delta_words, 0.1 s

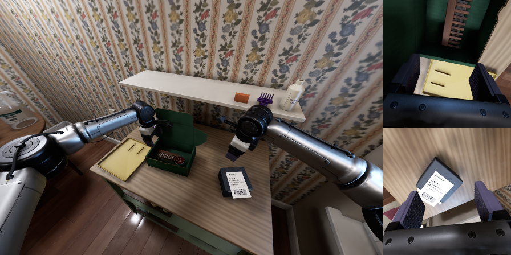R 175 396 330, -5 98 21, 58 -15 80, 80. L -190 472 464, 9 99 5, -29 8 -95, 79. Base. Camera 634, 0 65 76, 100 0 0

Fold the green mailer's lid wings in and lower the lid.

R left 49 down 2 away 25 tipaway 2 ccw 8 tipright 1 L left 34 up 30 away 12 tipaway 3 tipright 3 B500500500
